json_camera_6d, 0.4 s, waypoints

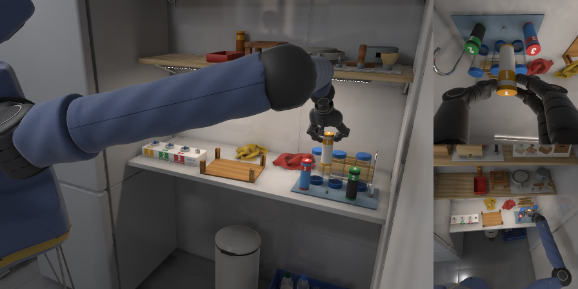R 419 -29 1286, 34 50 79, -86 -18 48, 30, tips 0 -26 175, 15 28 177, -15 26 177. Base. Camera 652, 0 -94 -34
{"arm": {"position": [0.419, -0.029, 1.286], "rotation": [-0.385, 0.845, -0.373, -0.858, -0.179, 0.481], "gripper": 0.030, "thumb": [0.000, -0.026, 0.175], "index": [0.015, 0.028, 0.177], "middle": [-0.015, 0.026, 0.177]}, "base": [0.000, 0.000, 0.000]}

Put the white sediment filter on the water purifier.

{"arm": {"position": [0.297, -0.104, 1.325], "rotation": [-0.315, 0.854, -0.414, -0.910, -0.148, 0.387], "gripper": 0.015, "thumb": [0.000, 0.009, 0.158], "index": [0.015, -0.004, 0.164], "middle": [-0.015, -0.003, 0.166]}, "base": [0.000, 0.000, 0.000]}
